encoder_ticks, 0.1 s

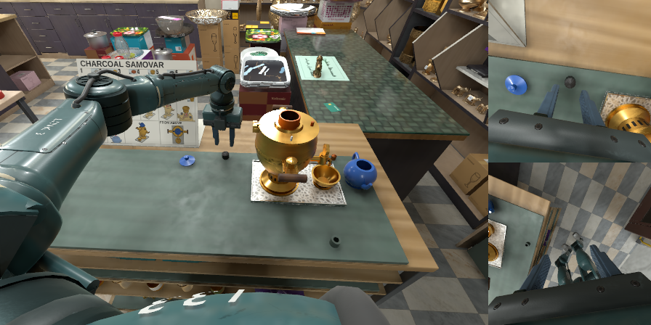R joints 135 70 -113 124 113 -98 88, 336 -288 311, -1 0 -100, -57 -82 0, 72. L joints 83 34 -96 51 90 -79 33, 605 317 86, 1 2 -100, 26 -97 -2, 38. Torso joints 483. Base. Head 23 44. Camera 105 32 544, 66 28 -70, 39 -92 0
3583,2842,763,3461,3339,931,3044,72,2991,2429,961,2630,3072,1151,2426,38,483,0,0,2048,2312,2549

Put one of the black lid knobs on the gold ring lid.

3583,2842,763,3461,3339,931,3044,72,2978,2426,962,2623,3068,1163,2423,38,483,0,0,2048,2312,2549
